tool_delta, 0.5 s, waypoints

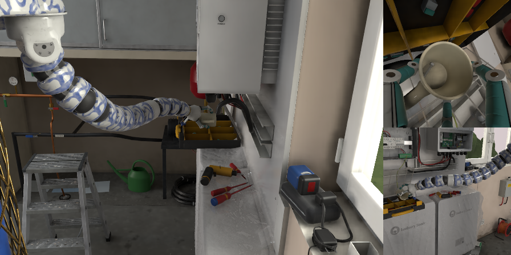R 97 666 1896, 70 40 59, -7 -78 62, 79, tips 0 -60 146, 40 22 147, -31 18 146. Camera 800, 1 36 93, 100 -2 0

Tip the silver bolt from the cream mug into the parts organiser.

R500504510492502467485t499518499i496494499m509487496
